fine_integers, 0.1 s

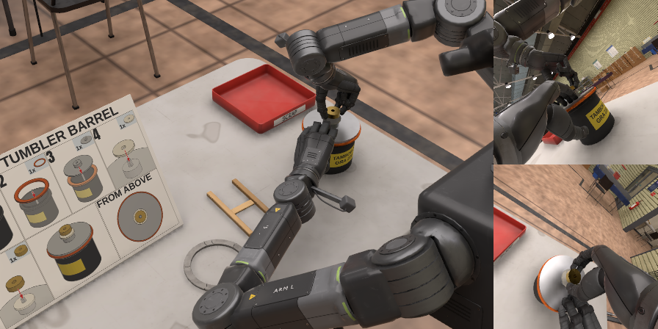R 545 -137 144, 0 0 -100, -11 -99 0, 27, tips 15 26 124, 23 67 125, 6 68 125, -10 42 57, -22 42 51. L 501 -82 85, 40 -69 -60, -29 53 -80, 61, tips 15 -9 125, 21 -84 125, 4 -85 125, -12 -85 122, -27 -87 109. Base. Camera -256 828 1062, 56 -50 -66, -66 -75 1
54480,-13685,14427,-31343,1787,11,2706,1489,2558,12398,2340,6716,12482,639,6812,12514,-1026,4161,5658,-2192,4195,5072,50129,-8172,8463,-6573,25310,-12521,6059,1505,-914,12461,2068,-8444,12546,400,-8502,12520,-1247,-8516,12164,-2721,-8716,10925,0,0,0

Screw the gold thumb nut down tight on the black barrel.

54566,-13720,14330,-31355,1788,28,1307,1489,2658,12398,2340,6616,12482,639,6712,12514,-1049,4178,5657,-2192,4194,5171,50243,-8202,6389,-6864,25768,-11937,4533,1510,-923,12462,2103,-7371,12515,499,-5810,11918,-1242,-8467,12127,-2715,-8743,10943,1,-1,2
